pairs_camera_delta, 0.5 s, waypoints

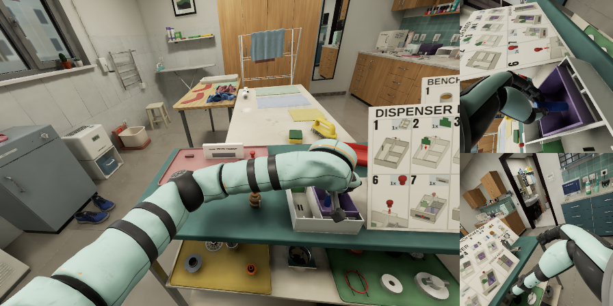R 510 148 -58, 3 -20 98, 100 -8 -5, 81, tips 13 -10 103, 18 89 104, 3 90 105. L 273 101 454, 4 53 85, -96 24 -11, 10, tips 12 -27 104, 19 -48 105, 5 -53 105. Base. Head 25 21. Camera 436, -11 -83 -55

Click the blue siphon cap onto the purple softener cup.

R: position x=+0 y=+0 z=+0 rotation rx=+0.0 ry=+0.0 rz=-0.1 | L: position x=+1 y=+2 z=+1 grip=-10 thumb thumb_x=+2 thumb_y=-22 thumb_z=-9 index index_x=-1 index_y=+9 index_z=-3 middle middle_x=-1 middle_y=+12 middle_z=-6 | head pan=-0.1 tilt=+0.0
